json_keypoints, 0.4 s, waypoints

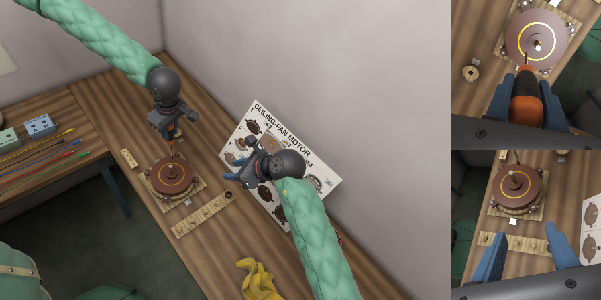R 691 49 1102, -22 62 -76, 94 35 1, 46. L 608 269 1101, 0 0 -100, -97 -25 0, 29. Base. Camera 370 -218 1801, 41 40 -82, 79 -60 10
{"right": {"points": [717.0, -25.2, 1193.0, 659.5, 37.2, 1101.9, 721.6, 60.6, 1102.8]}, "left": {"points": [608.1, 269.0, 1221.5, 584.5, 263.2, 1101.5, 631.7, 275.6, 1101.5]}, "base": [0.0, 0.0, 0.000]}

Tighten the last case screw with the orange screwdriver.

{"right": {"points": [717.8, -25.6, 1193.6, 660.2, 36.7, 1102.5, 722.4, 60.0, 1103.4]}, "left": {"points": [564.1, 227.5, 1221.5, 553.1, 211.4, 1101.5, 574.4, 244.2, 1101.5]}, "base": [-0.1, 0.1, 0.000]}
